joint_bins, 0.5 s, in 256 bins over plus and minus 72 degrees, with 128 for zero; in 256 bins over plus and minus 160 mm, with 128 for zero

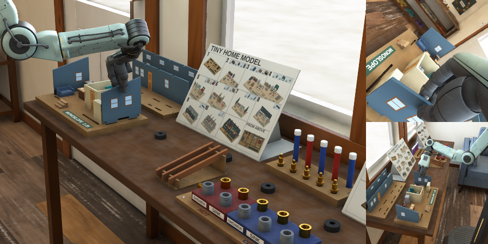R joints -39 20 78 45 -101 -108, 365 424 128, 1 24 -97, -88 47 11, 1, tips 19 47 148, 30 67 150, 8 67 150, -13 52 67. Torso joints 785. Base. Camera 1340 -1194 721, -39 85 -36, 91 42 2

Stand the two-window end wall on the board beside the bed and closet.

127 127 128 128 129 128 0 128 128 128 128 128 128 128 128 128 128 128 128 128 128 128 128
